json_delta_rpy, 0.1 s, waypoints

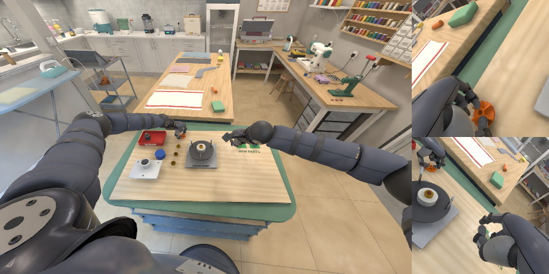R 552 53 164, 0 0 -100, 87 50 0, 0, tips 33 75 98, 28 110 122, 5 39 67, -10 37 59, -22 37 54. L 649 411 14, 0 0 -100, -99 15 0, 6, tips 19 -31 108, 18 -60 110, 6 -45 62, -10 -44 56, -22 -42 50. Base. Head 22 46. Camera 124 30 651, 65 26 -72, 38 -93 0

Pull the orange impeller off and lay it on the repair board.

{"right": {"position": {"x": 0.5, "y": 1.0, "z": -0.5}, "rotation": {"roll": 0.3, "pitch": -0.5, "yaw": 0.6}, "grip": 1.00, "thumb": {"thumb_x": -17.9, "thumb_y": -86.4, "thumb_z": 25.3}, "index": {"index_x": -4.0, "index_y": -4.0, "index_z": 3.0}, "middle": {"middle_x": 0.6, "middle_y": 66.7, "middle_z": 58.7}, "ring": {"ring_x": 0.0, "ring_y": 2.5, "ring_z": 5.9}, "little": {"little_x": 0.7, "little_y": 1.7, "little_z": 5.1}}, "left": {"position": {"x": 0.0, "y": -0.8, "z": -1.1}, "rotation": {"roll": 0.0, "pitch": 0.2, "yaw": -0.1}, "grip": 0.00, "thumb": {"thumb_x": 1.0, "thumb_y": -25.0, "thumb_z": -16.0}, "index": {"index_x": 6.1, "index_y": 24.0, "index_z": -18.9}, "middle": {"middle_x": 0.0, "middle_y": 0.0, "middle_z": 0.1}, "ring": {"ring_x": -0.1, "ring_y": 0.0, "ring_z": -0.1}, "little": {"little_x": 0.3, "little_y": 0.3, "little_z": -0.3}}, "base": {"forward": 0.0, "left": 0.0, "turn_left": -0.1}, "head": {"pan": 0.3, "tilt": -0.1}}
